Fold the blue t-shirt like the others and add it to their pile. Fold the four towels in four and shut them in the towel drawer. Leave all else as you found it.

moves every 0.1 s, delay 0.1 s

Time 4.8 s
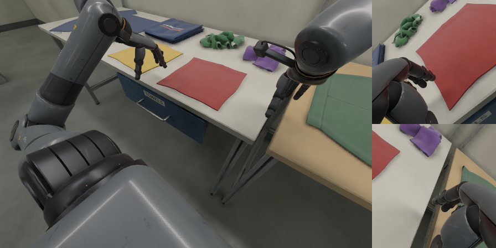C551 R565566324500600499566501575096t517487622i529606624m506607625r482607621e608541242 L466568370500600500434500425096t517513622i529394623m506393625r482393621e402577303 E542550

hold
R500499500 L500499500
R500496500e500496500 L500496500e500496500
R500492500e500492500 L500492500e500492500
R500489499e500489500 L500489499e500489500
R500486499e500486500 L500486499e500486499
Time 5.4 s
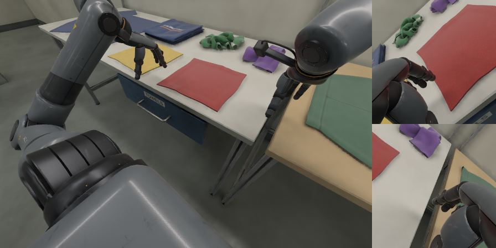C551 R565566324500600499566501575096t517487622i529606624m506607625r482607621e608540242 L466568370500600500434500425096t517513622i529394623m506393625r482393621e402576303 E542550

R500482500e500482500 L500482500e500482500
R500479500e500480500 L500479500e500480501
R500477500e500479500 L500477500e500479502
R500476500e500478500 L500476500e501478502
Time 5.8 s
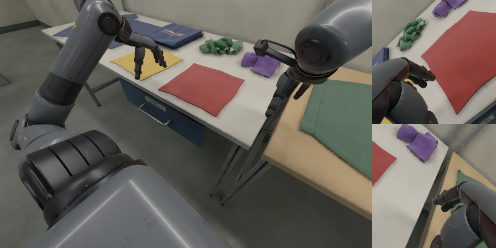C551 R565566323500600499566501575096t517487622i529606624m506607625r482607621e608539242 L466567370500600500434500425096t517513622i529394623m506393625r482393621e402575304 E542550

R500477500e500478500 L500477500e500478501
R500480500e500480500 L500480500e500480500
R500481500e500481500 L500481500e500481500
R500480500e500481500 L500480500e500481500
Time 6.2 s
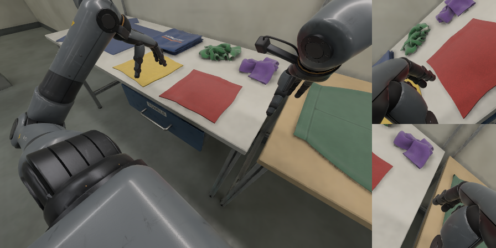C551 R565565324500600499566501575096t517487622i529606624m506607625r482607621e607539243 L466566370500600500434500425096t517513622i529394623m506393625r482393621e402575304 E542550

R500481500e500481500 L500481499e500481500
R500482499e500481500 L500482499e500482499
R500480499e500480500 L500480500e500480500
R500480500e500480500 L500480500e500480500
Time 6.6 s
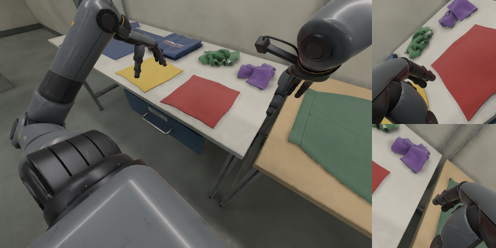C551 R565565323500600499566501575096t517487622i529606624m506607625r482607621e607539242 L466566370500600500434500425096t517513622i529394623m506393625r482393621e402575304 E542550

R500480500e500480500 L500479500e500480500
R500480500e500480500 L500480500e500480500
R500480500e500480500 L500480500e500480500
R500481500e500481500 L500481500e500480499
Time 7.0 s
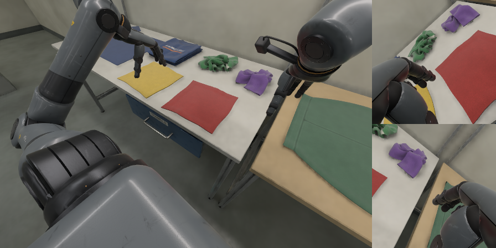C551 R565565323500600499566501575096t517487622i529606624m506607625r482607621e607539242 L466566370500600500434500425096t517513622i529394623m506393625r482393621e402575304 E542550

R500479500e500479500 L500479500e500479500
R500479500e500479500 L500479499e500479500
R500478500e500479500 L500478499e500479501
R500481499e500481500 L500481500e500481500
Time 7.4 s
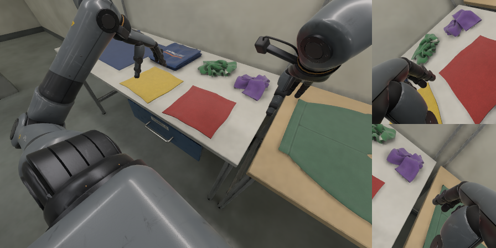C551 R565565324500600499566501575096t517487622i529606624m506607625r482607621e607539243 L466566370500600500434500425096t517513622i529394623m506393625r482393621e402575304 E542550

R500482499e500481499 L500482500e500481500
R501482500e500482500 L500482500e500482500
R500480500e500482500 L500481500e500481500
R500481500e500481500 L500481500e500481500
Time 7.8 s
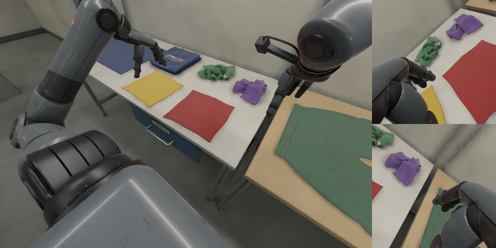C551 R565564323500600499566501575096t517487622i529606624m506607625r482607621e607539242 L466566370500600500434500425096t517513622i529394623m506393625r482393621e402574304 E542550

R500482500e500482500 L500482500e500482500
R500482500e500482500 L500482500e500482500
R500481500e500481500 L500481500e500482500
R500482500e500482500 L500482499e500482500
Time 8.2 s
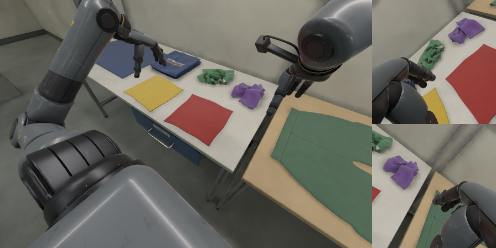C551 R565565324500600499566501575096t517487622i529606624m506607625r482607621e607539242 L466566370500600500434500425096t517513622i529394623m506393625r482393621e402574304 E542550

R500483500e500483500 L500483499e500483499
R500481499e500482500 L500481500e500481500
R500481499e500481500 L501480500e500481500
R500481500e500480500 L501481500e500481500
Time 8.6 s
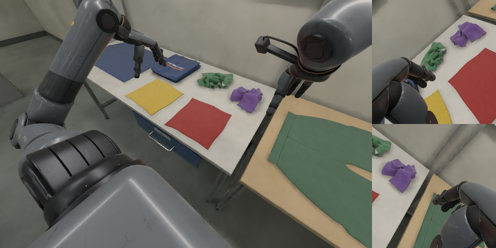C551 R565564323500600499566501575096t517487622i529606624m506607625r482607621e607539242 L466566370500600500434500425096t517513622i529394623m506393625r482393621e402575304 E542550

R500481500e500481500 L500481500e500481499
R500479500e500479500 L499479500e500479500
R500479500e500479500 L500479499e500480500
R500481500e500481500 L500481499e500481499
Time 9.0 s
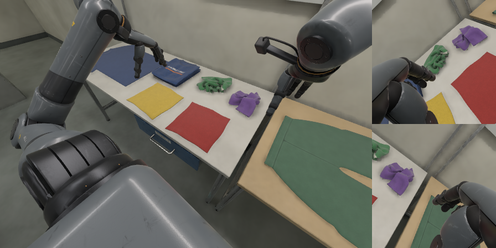C551 R565565324500600499566501575096t517487622i529606624m506607625r482607621e607539242 L466566370500600500434500425096t517513622i529394623m506393625r482393621e402575304 E542550

R500484499e501482499 L500484500e500482497
R500487499e501485499 L500487500e499484497
R501491500e500490499 L500491500e499489499
R500495500e500495500 L500495500e500495500
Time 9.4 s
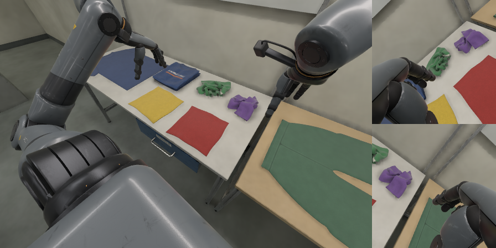C551 R565566323500600499566501575096t517487622i529606624m506607625r482607621e608541242 L466568370500600500434500425096t517513622i529394623m506393625r482393621e402576303 E542550

hold
hold
hold
hold
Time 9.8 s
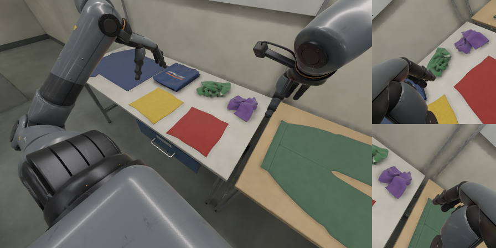C551 R565567323500600499566501575096t517487622i529606624m506607625r482607621e608541242 L466568370500600500434500425096t517513622i529394623m506393625r482393621e402577303 E542550

E504499
E523496
E553490
E586484
E612479
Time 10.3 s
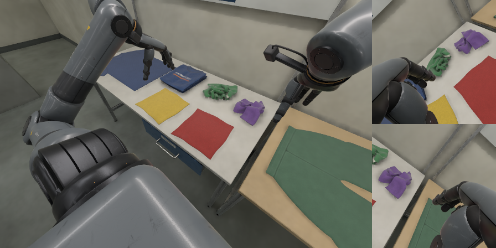C550 R576567314500600499575501566096t517487622i529606624m506607625r482607621e608542228 L484569373500600500425500434096t517513622i529394623m506393625r482393621e412577315 E549549

E622477
E615478
E591482
E556489
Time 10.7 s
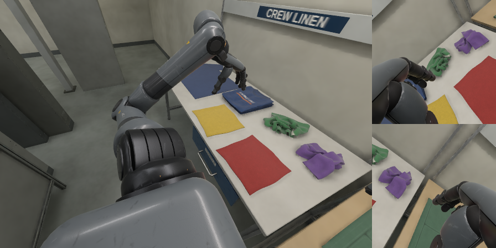C544 R608569266499600499598501521096t517487622i529606624m506607625r482607621e594544175 L555570362500600500402500479096t517513622i529394623m506393625r482393621e464579346 E578544

hold
hold
hold
hold
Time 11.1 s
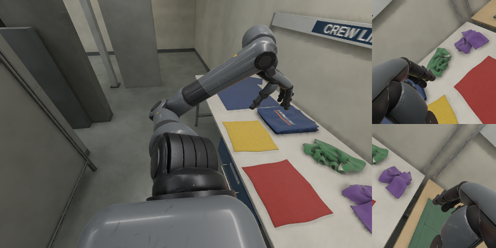C543 R612570250499600499600501508096t517487622i529606624m506607625r482607621e586544162 L573571352500600500400500493096t517513622i529394623m506393625r482393621e481580349 E586542

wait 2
E499500
E486502
E463506
E432510
E401515
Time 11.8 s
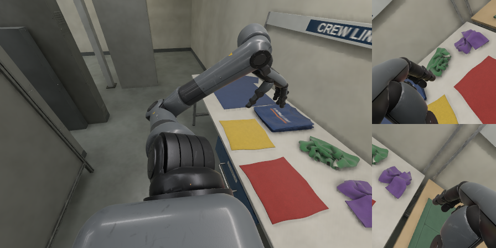C543 R609569260499600499599501516096t517487622i529606624m506607625r482607621e591544170 L562571358500600500401500484096t517513622i529394623m506393625r482393621e470579347 E581543

E374519
E355522
E344524
E342524
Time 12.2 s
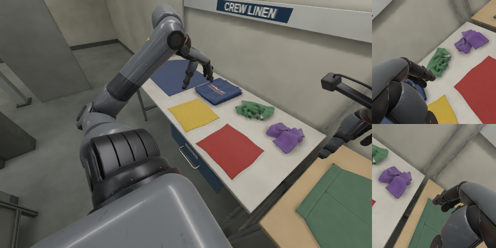C548 R577568313500600499576501565096t517487622i529606624m506607625r482607621e608542227 L486569372500600500424500435096t517513622i529394623m506393625r482393621e413578316 E550547

E350523
E365520
E389517
E419512
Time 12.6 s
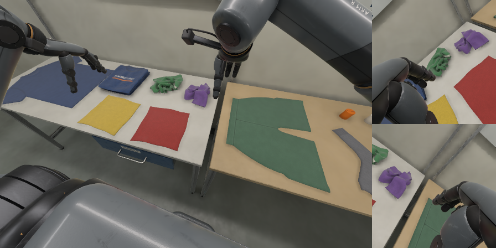C554 R512566343500600499522501598096t517487622i529606624m506607625r482607621e588540293 L403567336500600500478500402096t517513622i529394623m506393625r482393621e379576247 E513553

E452507
hold
hold
hold
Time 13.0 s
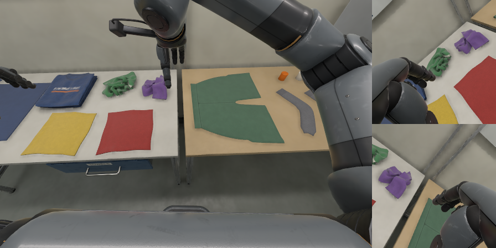C556 R487565344501600499500501600096t517487622i529606624m506607625r482607621e573540311 L382566313500600500500500400096t517513622i529394623m506393625r482393621e378575221 E500555

hold
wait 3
B500500503
B500500509
B500500517
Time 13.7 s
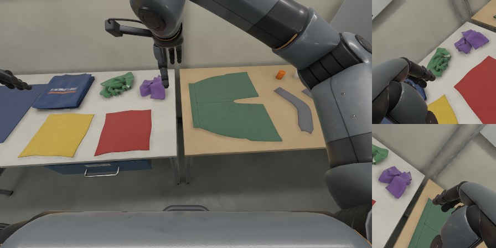C556 R486565344501600499499501600096t517487622i529606624m506607625r482607621e572540312 L382566313499600500500500400096t517513622i529394623m506393625r482393621e378575220 E500555

B500500524
L499500499 B500500531
R499500500 B500500536
R499500500 L499500499 B500500542
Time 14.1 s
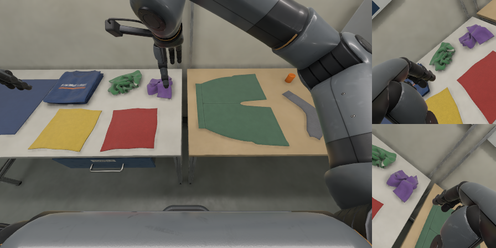C556 R486565344501600499500501600096t517487622i529606624m506607625r482607621e571540313 L382566313499600500500500400096t517513622i529394623m506393625r482393621e378575218 E500555

B500500547
B500500552
B500500557
B500500562
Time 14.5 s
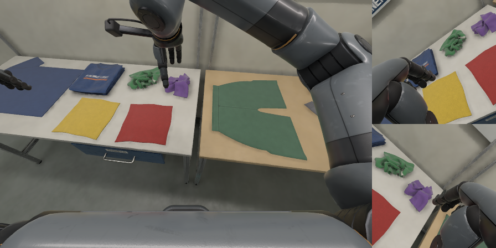C556 R486565344501600499500501600096t517487622i529606624m506607625r482607621e570540313 L381566312499600500500500400096t517513622i529394623m506393625r482393621e378575217 E500555

L500500499 B500500567
R499499499 B500500571
L500499499 B500500575
B500500578
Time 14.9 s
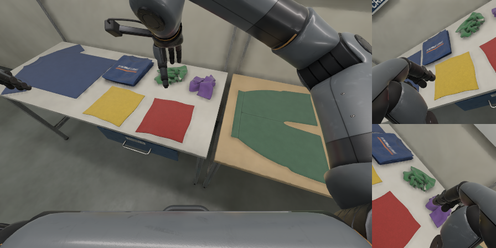C556 R486565344501600499500501600096t517487622i529606624m506607625r482607621e569539314 L381566312500600500500500400096t517513622i529394623m506393625r482393621e378575216 E500555

B500500580
L500500499 B500500582
B500500583
R500500499 B500500585
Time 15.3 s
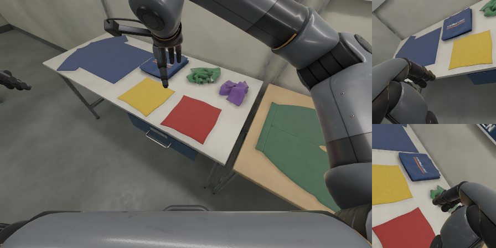C556 R486565344501600499500501600096t517487622i529606624m506607625r482607621e569539314 L381566312500600500500500400096t517513622i529394623m506393625r482393621e378575216 E500555

B500500585
B500500586
B500500584
B500500583
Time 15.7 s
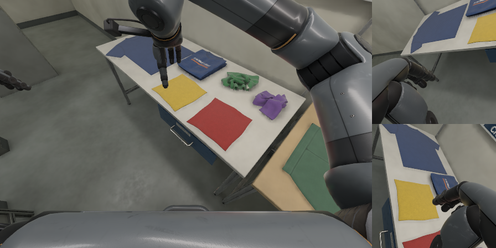C556 R486565344501600499500501600096t517487622i529606624m506607625r482607621e569540314 L381566312500600500500500400096t517513622i529394623m506393625r482393621e378575216 E500555

B500500582
B500500580
B500500577
B500500574
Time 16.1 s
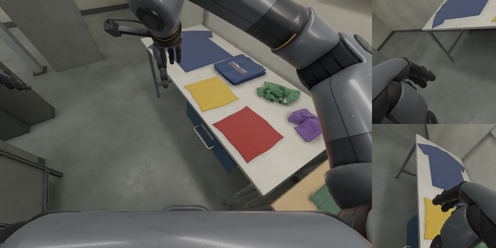C556 R486565344501600499500501600096t517487622i529606624m506607625r482607621e569540314 L381566312500600500500500400096t517513622i529394623m506393625r482393621e378575216 E500555

B500500570
R501500500 B500500566
B500500562
B500500557
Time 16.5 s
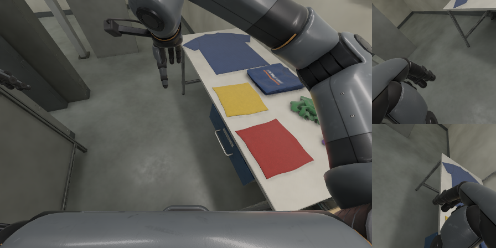C556 R486565344501600499499501600096t517487622i529606624m506607625r482607621e570540313 L381566312500600500500500400096t517513622i529394623m506393625r482393621e378575217 E500555

B500500551
B500500545
R502500500 B500500540
L501499501 B500500533
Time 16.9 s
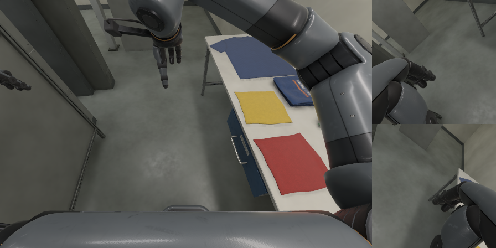C556 R486565344501600499500501600096t517487622i529606624m506607625r482607621e571540313 L381566312500600500500500400096t517513622i529394623m506393625r482393621e378575218 E500555

B500500527
L502500501 B500500521
B500500515
R502500500 B500500508
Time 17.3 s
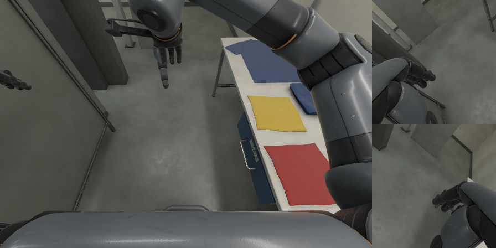C556 R486565344501600499500501600096t517487622i529606624m506607625r482607621e572540312 L382566313500600500500500400096t517513622i529394623m506393625r482393621e378575220 E500555

hold
B503500499
B507500499
R500500502 B512500499
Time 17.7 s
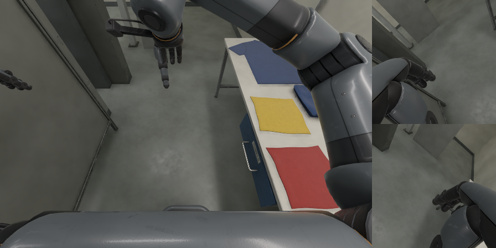C555 R486565344501600500499500600096t517487622i529606624m506607625r482607621e572540313 L382566313500600500500500400096t517513622i529394623m506393625r482393621e378575221 E500555

B515500500
B519500500
B523500500
B527500499
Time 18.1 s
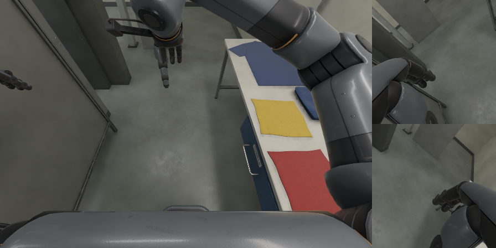C556 R486565344501600499500501600096t517487622i529606624m506607625r482607621e572540313 L382566313500600500500500400096t517513622i529394623m506393625r482393621e378575222 E500555

B530500499
B534500500
B537500500
B541500500
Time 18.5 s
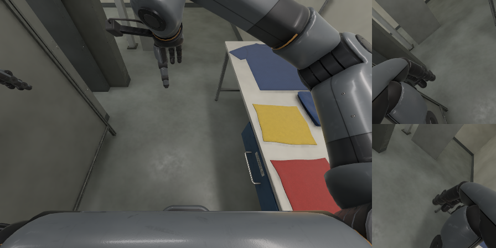C556 R486565344501600499500501600096t517487622i529606624m506607625r482607621e572540314 L382566313499600500500500400096t517513622i529394623m506393625r482393621e378575223 E500555

L500500501 B544500499
B547500499
B550500499
B553500500
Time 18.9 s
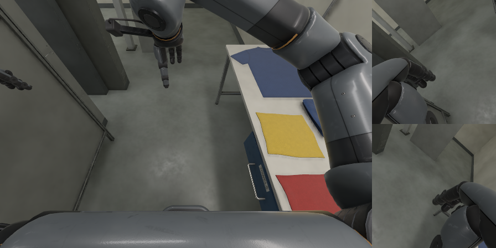C555 R486565344501600499500501600096t517487622i529606624m506607625r482607621e572540315 L382566313500600500500500400096t517513622i529394623m506393625r482393621e378575224 E500555

B556500500
B558500500
B560500499
B563500499
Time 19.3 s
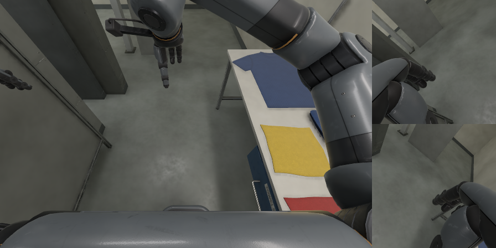C556 R486565344501600499500501600096t517487622i529606624m506607625r482607621e572540315 L382566313500600500500500400096t517513622i529394623m506393625r482393621e378575224 E500555

B566500499
B567500500
B569500500
B570500499
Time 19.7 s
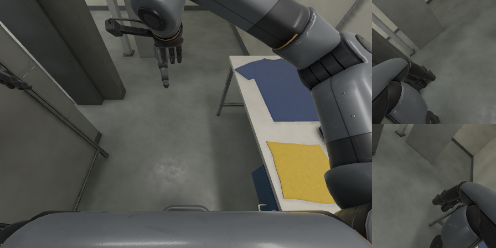C556 R486565344501600499500501600096t517487622i529606624m506607625r482607621e572540315 L382566313499600500500500400096t517513622i529394623m506393625r482393621e378575224 E500555

B573500499
B573500499
B573500500
B574500499
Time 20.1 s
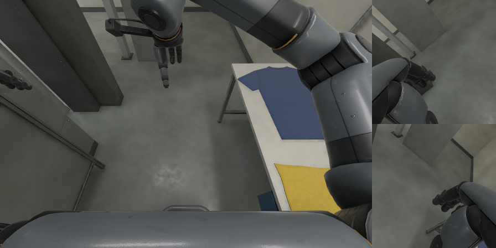C556 R486565344501600499500501600096t517487622i529606624m506607625r482607621e572540316 L382566313499600500500500400096t517513622i529394623m506393625r482393621e378575224 E500555

B575500499
B576500499
B575500500
B575500500
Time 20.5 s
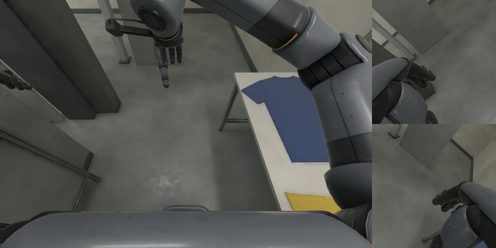C556 R486565344501600499500501600096t517487622i529606624m506607625r482607621e572540316 L382566313500600500500500400096t517513622i529394623m506393625r482393621e378575224 E500555

B575500499
B574500499
B574500499
B572500499
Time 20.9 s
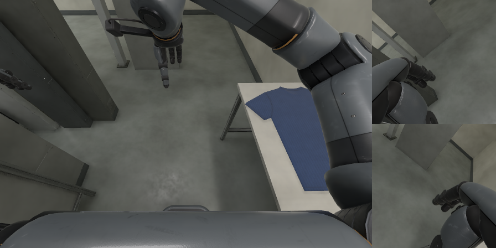C556 R486565344501600499500501600096t517487622i529606624m506607625r482607621e572540315 L382566313500600500500500400096t517513622i529394623m506393625r482393621e378575224 E500555

B572500499
B570500500
B569500500
B567500500
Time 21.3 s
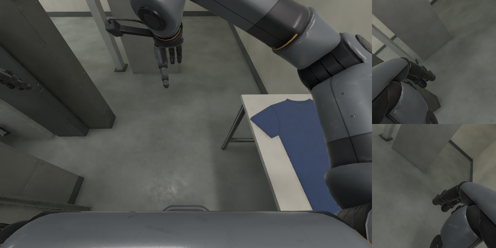C556 R486565344501600499500501600096t517487622i529606624m506607625r482607621e572540315 L382566313500600500500500400096t517513622i529394623m506393625r482393621e378575224 E500555

B564500499
B563500499
B561500499
B557500499
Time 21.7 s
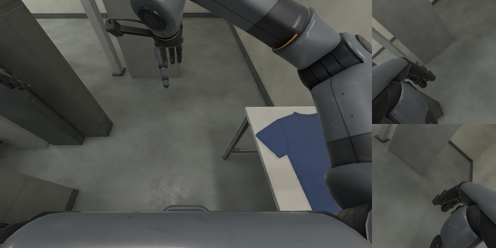C556 R486565344501600499500501600096t517487622i529606624m506607625r482607621e572540315 L382566313500600500500500400096t517513622i529394623m506393625r482393621e378575224 E500555

B555500500
B552500500
B550500500
B546500499
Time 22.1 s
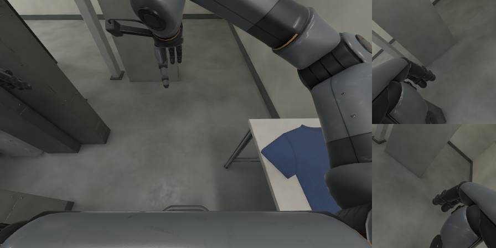C556 R486565344501600499500501600096t517487622i529606624m506607625r482607621e572540314 L382566313500600500500500400096t517513622i529394623m506393625r482393621e378575223 E500555

B543500500
B540500500
B537500500
B533500499
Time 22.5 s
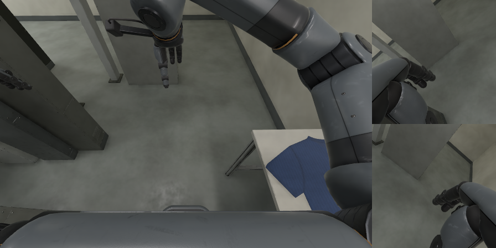C556 R486565344501600499500501600096t517487622i529606624m506607625r482607621e572540313 L382566313500600500500500400096t517513622i529394623m506393625r482393621e378575222 E500555

B529500500
B526500500
B522500500
B518500500
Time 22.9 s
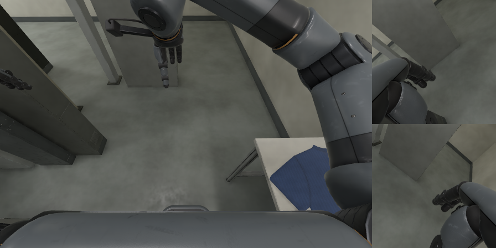C556 R486565344501600499500501600096t517487622i529606624m506607625r482607621e572540312 L382566313500600500500500400096t517513622i529394623m506393625r482393621e378575221 E500555

B514500500
B510500500
B506500500
hold
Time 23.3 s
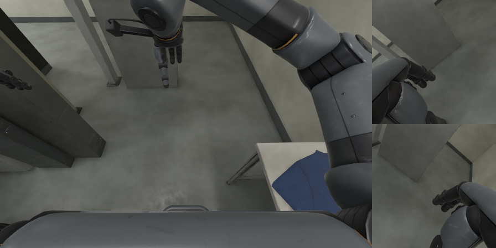C556 R486565344501600499500501600096t517487622i529606624m506607625r482607621e572540311 L382566313500600500500500400096t517513622i529394623m506393625r482393621e378575220 E500555

B501500497
B500500490
B500500482
B500500475
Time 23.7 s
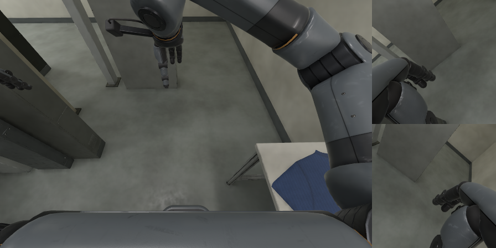C556 R486565344501600499500501600096t517487622i529606624m506607625r482607621e573540311 L382566313500600500500500400096t517513622i529394623m506393625r482393621e378575222 E500555

L502500501 B500500469
L502500501 B500500463
B500500457
R501500499 L501499500 B500500451
